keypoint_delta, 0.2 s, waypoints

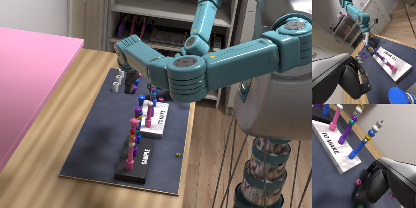R 113 909 1687, -4 100 -1, -98 -4 -18, 17, tips 17 25 106, 17 69 107, 7 44 74. L -7 775 1450, -12 99 6, -13 4 -99, 3, tips 18 -34 106, 18 -59 108, 7 -45 64. Base. Camera 939, 5 49 87, 99 -10 0

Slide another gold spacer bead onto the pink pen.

R500500500t500499500i500500500m500500500 L513491504507500500500501491t501499499i500503499m500500500 B500500500
